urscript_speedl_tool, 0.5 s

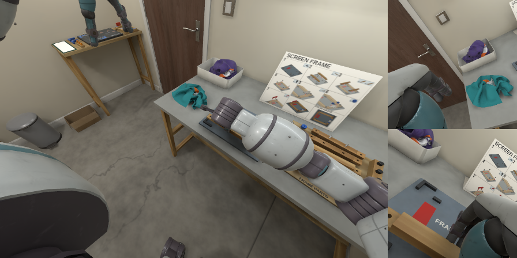R 183 528 433, 7 100 7, 66 -10 75, 24, tips 22 36 153, 30 81 154, 6 81 154. L -270 155 527, 0 100 0, -46 0 -89, 119, tips 21 13 152, 30 -130 154, 6 -130 154. Base. Camera 600, 0 78 62, 100 0 0

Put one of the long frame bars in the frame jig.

speedl(in_tool([-0.004, -0.004, 0.031, 0.00, 0.00, 0.00]), a=5) # right
rq_move(234) # right
set_thumb([0.000, 0.000, 0.000]) # right
set_index([0.000, 0.000, 0.000]) # right
set_middle([0.001, -0.002, -0.002]) # right
speedl(in_tool([0.000, 0.000, 0.000, 0.00, 0.00, 0.00]), a=5) # left
rq_move(0) # left
set_thumb([0.000, 0.000, 0.000]) # left
set_index([0.000, 0.000, 0.000]) # left
set_middle([0.000, 0.000, 0.000]) # left
set_base([0.000, 0.000, 0.000])
